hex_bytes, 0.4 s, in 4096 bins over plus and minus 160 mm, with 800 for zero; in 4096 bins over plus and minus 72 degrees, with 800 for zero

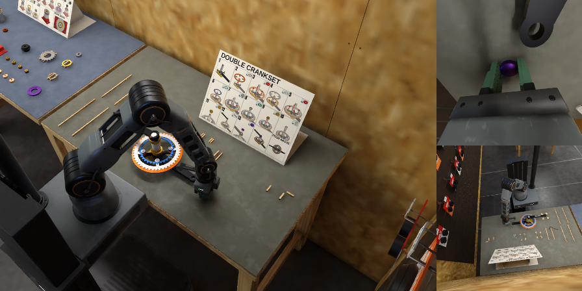R -45 1259 805, 0 100 0, 30 0 95, 31. Base. Camera 1273, 0 78 63, 100 0 0

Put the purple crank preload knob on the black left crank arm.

808805733800800800C2D800800800
